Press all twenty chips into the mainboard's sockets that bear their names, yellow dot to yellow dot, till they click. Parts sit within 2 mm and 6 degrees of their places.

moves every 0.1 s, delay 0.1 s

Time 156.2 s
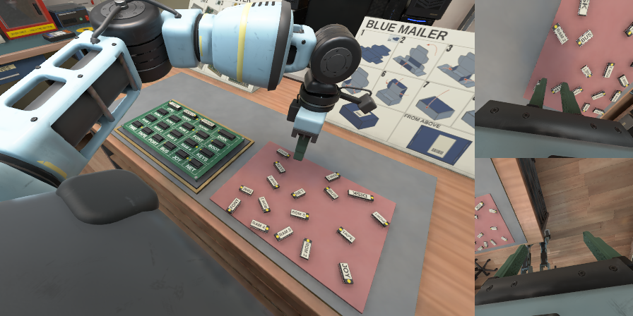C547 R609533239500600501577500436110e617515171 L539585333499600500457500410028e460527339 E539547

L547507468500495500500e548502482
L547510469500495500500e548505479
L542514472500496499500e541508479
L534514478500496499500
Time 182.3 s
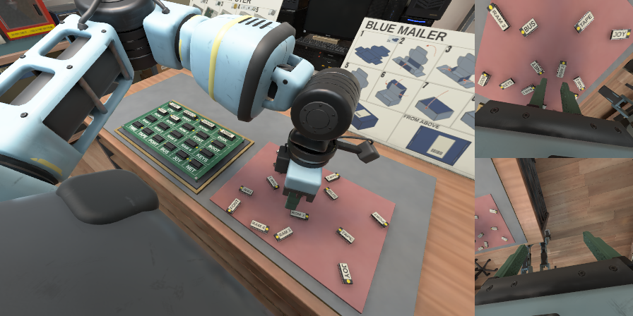C547 R609533239500600501577500436110e617515171 L529591305500600500468500405028e460521338 E539546

L506504495499499499500
hold
hold
hold
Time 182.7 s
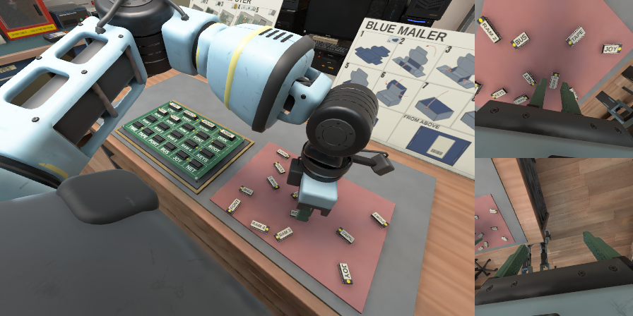C547 R609533239500600501577500436110e617515171 L532593302501600499470499405028e465522337 E539546

L500505499
L500510499501500501500
L500511500
L500510500
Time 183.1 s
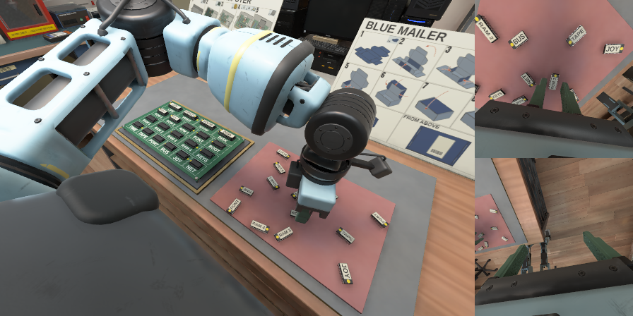C547 R609533239500600501577500436110e617515171 L532595302500600500470500405028e465523337 E539546

L499507500
L499503500500500500481
hold
hold
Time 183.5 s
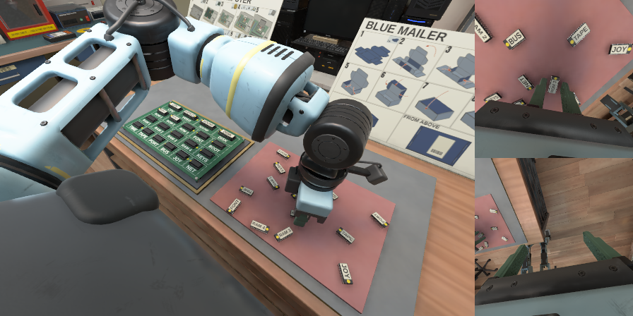C547 R609533239500600501577500436110e617515171 L532598302500600500470500405025e466524337 E539546

hold
L500499500
L500493500500500500493
L500485501
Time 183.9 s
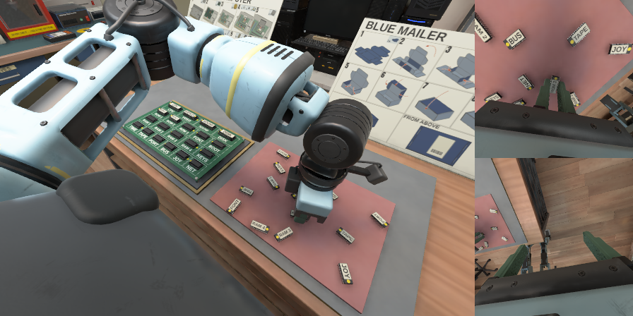C547 R609533239500600501577500436110e617515171 L532597302500600500470500405015e466524337 E539546

L496480504
L491479509500501500500e484487501
L483483517500503500500
L475487525500504500500
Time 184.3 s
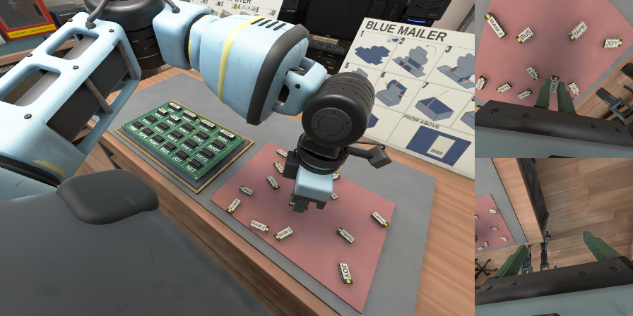C547 R609533239500600501577500436110e617515171 L530589305500600500469500405015e462520337 E539546

L467492533499505500500
L461496539500506500500e449504505
L459499542500506501500
L460500541500506501500
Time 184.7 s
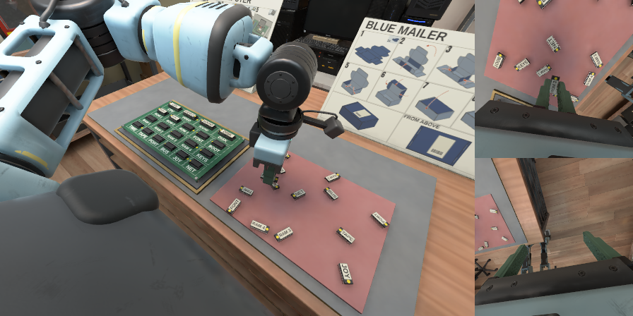C547 R609533239500600501577500436110e617515171 L515586320501600500461500408015e443521340 E539546

L459501541500506501500
L459500541501506500500e453509493
L460500542501506500500e457508491
L460500541500507500500e462510490
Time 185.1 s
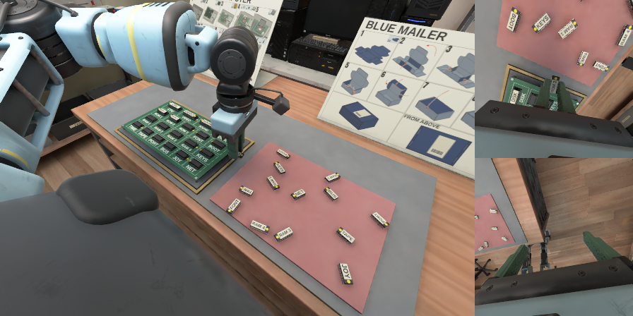C547 R609533239500600501577500436110e617515171 L497586338500600500453500412015e422525338 E539546

L460500541500507501500e467511490
L460501542501506501500e472511490
L460503542501506500500e473511489
L461507541500507500500e478508490
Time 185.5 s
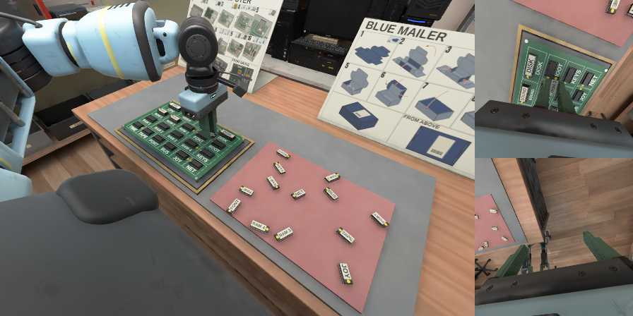C547 R609533239500600501577500436110e617515171 L479587356499600500445499417015e407530334 E539546

L465509536500506500500
L471509530501504500500
L480508521501503501500
L489505512
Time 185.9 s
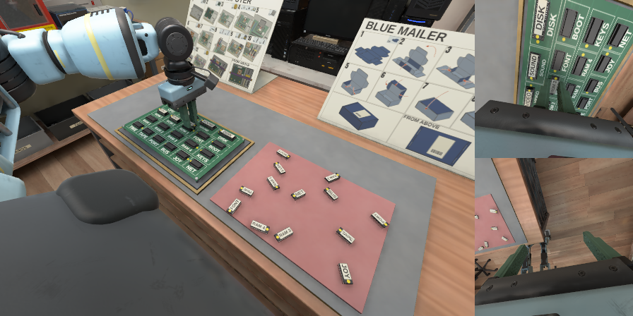C547 R609534239500600501577500436110e617515171 L464590370500600500439500421015e399534331 E539546

L495503505500501500500
hold
hold
hold
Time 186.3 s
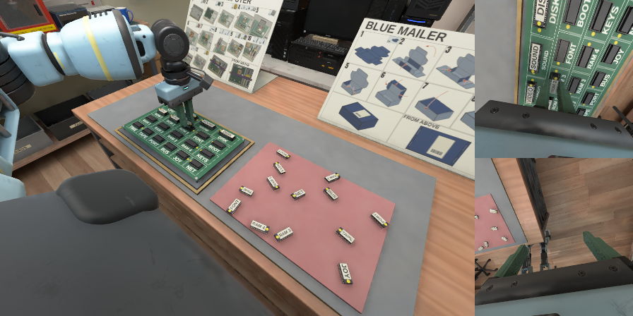C547 R609534239500600501577500436110e617515171 L462592373499600500437499422015e398535330 E539546

hold
L500501500
L500503501
L500506501
L500507500
L500510500
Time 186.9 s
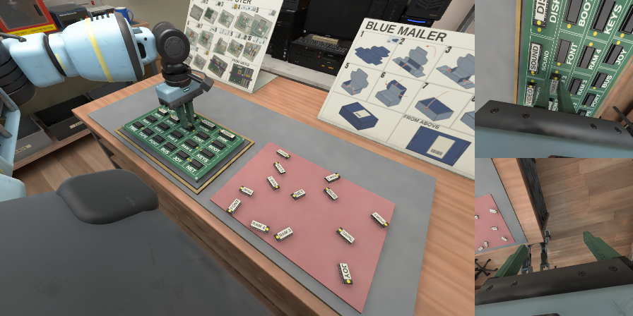C547 R609534239500600501577500436110e617515171 L462593373499600500437499422015e399535330 E539546

L501513500
L501515500
L501517500
L500510500
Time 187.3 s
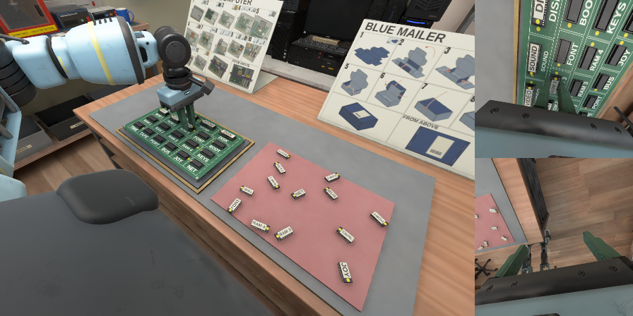C547 R609534239500600501577500436110e617515172 L463595373499600501437500422016e399536331 E539546

L500502500
L500499500
L500499500500500500513
L501498500
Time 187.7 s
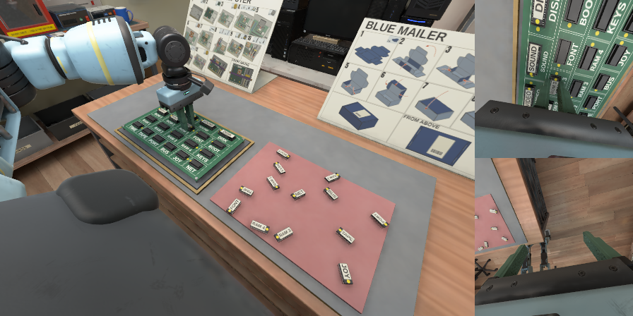C547 R609534239500600501577500436110e617515171 L462595372499600500437499422015e398536330 E539546

hold
hold
hold
hold
L500493500
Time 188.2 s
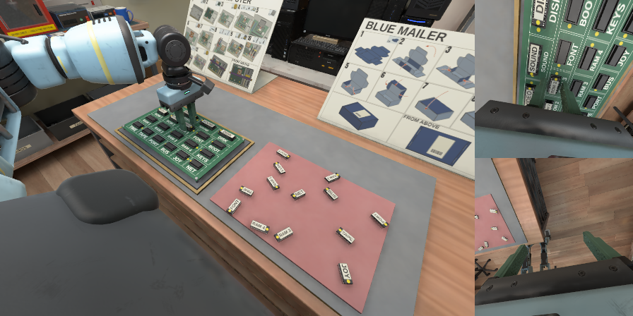C547 R609533239500600501577500436110e617515171 L462594373499600500437499422028e399536330 E539546

L500487500
L502484495500497500500
L505486489500492500500
L511489479500485500500
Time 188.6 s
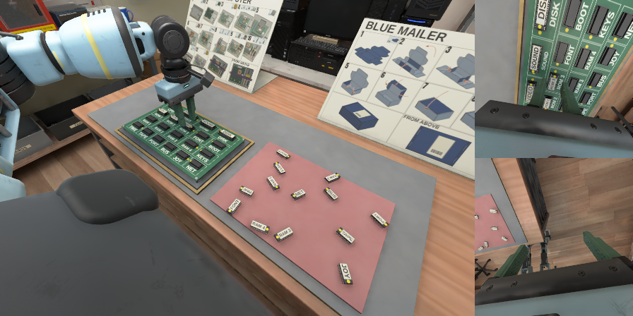C547 R609533239500600501577500436110e617515171 L463589371499600500440499420028e398535330 E539546

L517491468499477500500e502494500
L522494459499470500500e503493501
L525498454500466500500e506495503
L526500451500465500500e510495505
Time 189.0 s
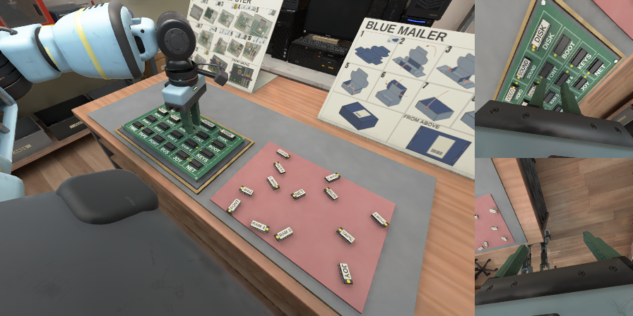C547 R609533239500600501577500436110e617515171 L471586357499600500473500404028e399533330 E539546

L526500451500464500500e515493507
L527500451500464500500e518491509
L527502451499464499500e523487509
L526505451499464499500
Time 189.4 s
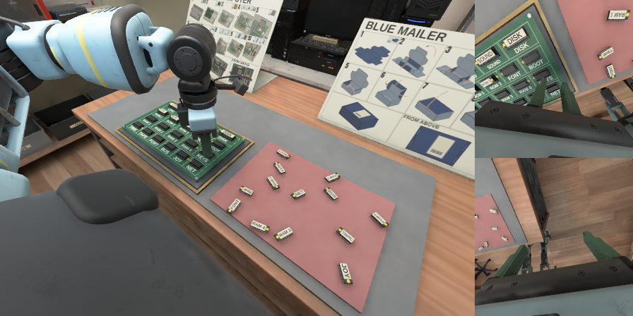C547 R609534239500600501577500436110e617515171 L483586335500600501525501403028e405530333 E539546

L526509451499464500500
L524511455499466500500
L521514461499470500500
L516513471500477499500
